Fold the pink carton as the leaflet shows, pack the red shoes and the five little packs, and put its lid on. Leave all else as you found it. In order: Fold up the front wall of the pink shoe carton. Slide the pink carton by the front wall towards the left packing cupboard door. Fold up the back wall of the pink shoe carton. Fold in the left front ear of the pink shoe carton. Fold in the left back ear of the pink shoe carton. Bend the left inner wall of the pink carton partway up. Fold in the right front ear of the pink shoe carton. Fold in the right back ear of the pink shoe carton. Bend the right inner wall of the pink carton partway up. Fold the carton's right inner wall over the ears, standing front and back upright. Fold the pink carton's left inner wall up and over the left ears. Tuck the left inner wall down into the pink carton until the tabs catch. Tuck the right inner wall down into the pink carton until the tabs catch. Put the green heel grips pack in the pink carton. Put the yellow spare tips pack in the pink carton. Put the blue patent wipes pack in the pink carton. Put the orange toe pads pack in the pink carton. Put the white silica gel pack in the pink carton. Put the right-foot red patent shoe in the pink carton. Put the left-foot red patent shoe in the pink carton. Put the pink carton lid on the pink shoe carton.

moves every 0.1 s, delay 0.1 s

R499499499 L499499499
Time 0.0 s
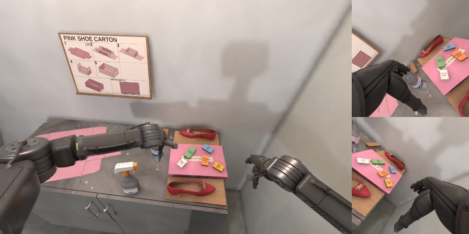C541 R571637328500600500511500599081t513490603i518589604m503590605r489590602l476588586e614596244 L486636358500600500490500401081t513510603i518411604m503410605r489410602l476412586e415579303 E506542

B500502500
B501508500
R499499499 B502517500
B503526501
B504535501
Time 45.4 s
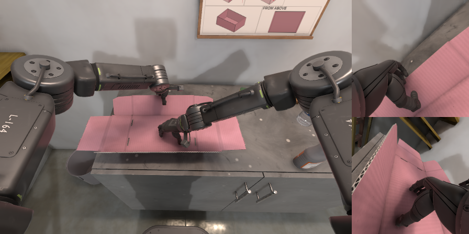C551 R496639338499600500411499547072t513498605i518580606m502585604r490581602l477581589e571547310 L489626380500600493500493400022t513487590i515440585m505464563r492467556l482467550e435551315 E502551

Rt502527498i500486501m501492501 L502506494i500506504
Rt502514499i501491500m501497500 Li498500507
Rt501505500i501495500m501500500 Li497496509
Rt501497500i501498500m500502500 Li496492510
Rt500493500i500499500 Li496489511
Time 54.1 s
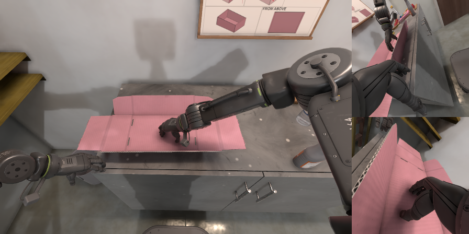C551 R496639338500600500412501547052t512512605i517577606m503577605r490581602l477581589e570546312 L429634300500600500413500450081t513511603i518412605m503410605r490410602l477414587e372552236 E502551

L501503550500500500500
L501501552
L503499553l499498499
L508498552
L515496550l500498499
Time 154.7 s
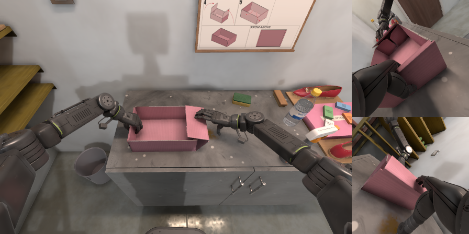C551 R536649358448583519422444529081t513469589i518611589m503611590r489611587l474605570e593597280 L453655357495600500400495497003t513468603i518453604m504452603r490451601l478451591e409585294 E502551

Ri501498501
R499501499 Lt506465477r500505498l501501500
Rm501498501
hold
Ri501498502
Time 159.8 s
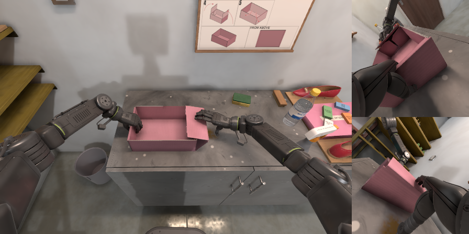C551 R536650359443579520425439526081t513469589i518610590m503610591r489611588l474604571e590599282 L452656359501600502400501498005t514468602i518451605m504449604r489450602l476446591e411587295 E502551

R497493504i500488509m500488509r500488509l501490509
R497494504500500501500t500505504i500488508m500488508r500488508l500490508
R497496504500500501500t500503502i500488507m500487506r500488506l500490507
R497496503501500502500t500504502i500486505m500486503r500487503l500494504
R496496503501500503500t500506503i500499500m500500499r500495501l501496502
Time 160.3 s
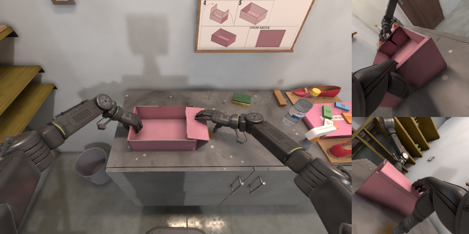C551 R535647360442578521426438526081t513481599i518594602m503594603r489593601l476589585e591599282 L452656359501600502400501498005t514468602i518451605m504449604r489450602l476446591e411587295 E502551

R497496503500498502500t500508504i500502499m500503499r500495500l501497502
R497495503500496501500t500507504l500498501
R498494504499494498500t500509503l500501500
R498493504498492496500t500503501i500497502m500498501r500501500
R495492504497490492500t500508502i500492503m500494502r500500501l500499500
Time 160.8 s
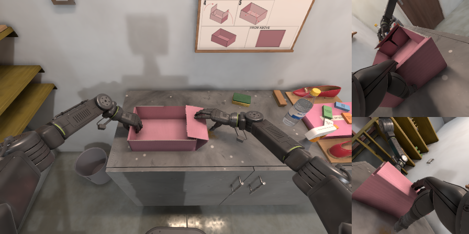C551 R533644361439577520427436523081t513490604i517592603m503593603r490585602l477584588e590598283 L452656359501600502400501499005t514468602i518451605m504449604r489450602l476446591e411587295 E502551

R490491504497488488500t500511502i500490503m500493502l500499501
R483492503497486485500t500511503i500491503m500494502r500498500
R476493503497485483500t500511502i501491502m500494501
R472496503498485484500m500495500
R470498503499486486500i501495501
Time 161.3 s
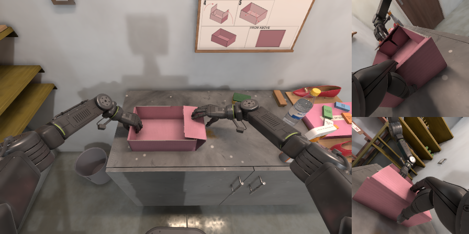C551 R529641361449586508415448513067t513504607i516582606m503585606r490584602l477584588e587592290 L452656359501600502400501499005t514468602i518451605m504449604r489450602l476446591e410587295 E502551

R470499502499488489500t500503500i501497500m500498500
R472500502499491491500m500498500
R480500502i501499500
Rt500503500i501499500r500495500l500495502
Rt500501499r500494500
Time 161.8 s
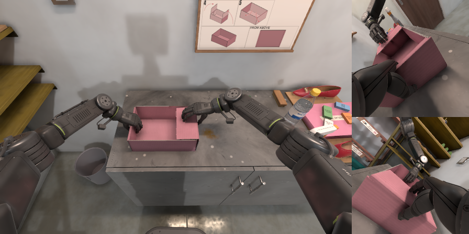C551 R519640361462592500408462500059t513507607i517577607m503581605r490583602l477584588e579588298 L452656359501600502400501499005t514468602i518451605m504449604r489450602l476446591e411587295 E502551

Rt500500499i501500499
Rt500499499i501501499
Rt500498499r500498500l500498501
Rr500498500
Rt500498500m500499500r500497500l500497501
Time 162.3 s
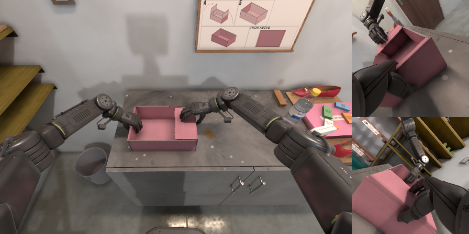C551 R518640361463593500407463500062t513503605i517576606m503581605r490577602l476578590e578588298 L452656359501600502400501499005t514468602i518451605m504449604r489450602l476446591e411587295 E502551

R500504500500500499500t500506500i500497500m500497500
R500510496500500496500t501523498i500488500m500492500r500498500
R500517493500500493500t502541491i500479498m500488499
R501522494500500492500t504545487i500476498m500488499
R500525496500500491500t505538489i500480497m500490499r500499500
R497526498499499490500t507538484i500478494m500486498r500494500l500494501
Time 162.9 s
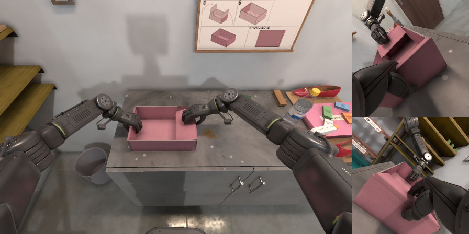C551 R519643360468595501405468500038t509517604i517564606m504569605r490574602l476576591e579588298 L452657359501600502400501498005t514468603i518452605m504450604r489450602l476446591e410587295 E502551

R495527498499499489500t507531486i500482494r500488500l500488501 Lr500501500
R493527498499499488500t506519494i500489496m500495499r500489500
R492526498499499488500t505506500i500496498m500502500 Lr500501500
R493527498499499488500t505497504i499500500m500505501
R495529498498498489500t505493506i500502501m500506502e487500505 L501513501
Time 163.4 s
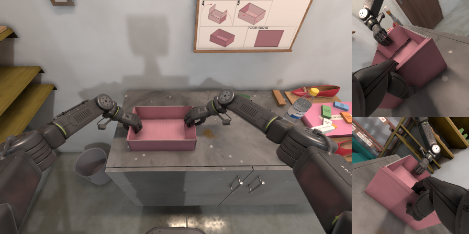C550 R521647361482598502402482501016t508530598i518558604m504559603r490562602l476564592e578586300 L452657359499600501400500499006t513470603i517453604m504450604r489451602l476446591e410587296 E502551

R497528499498499489500t505492505i500504502 Lr500501500
R501520500499499490500t503494502i501504501m500504500
R504513501500500491500t501496501i500503501
R505510501500500492500t499497500m500502500r500501500
Rt500498501i500499501m500497501l500501500
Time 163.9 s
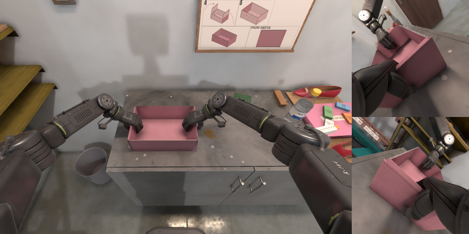C551 R521654359495600500400495500034t512518604i517564605m503566604r490562602l476564592e576585300 L453657359499600502400499499005t514469602i517452604m504450604r489451602l476446591e411587295 E502551

R503507501r500501501
Ri500497500
Rm500497500
R503506501i501497500
R501501502500500500500m500497500r500499500 L501501502500500500500
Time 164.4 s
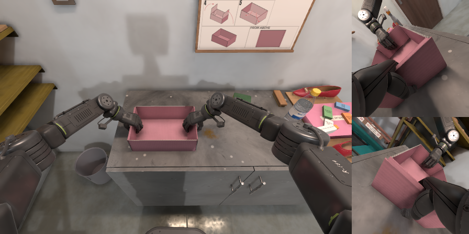C551 R522655359499600500400499500036t512516605i517564605m503565605r490564602l476565592e576585301 L453657359499600502400499499005t514469602i517452604m504450604r489451602l476446591e411587296 E502551

Ri501497500m500496500
hold
Ri500497500m500497499 Lr501504499
hold
hold
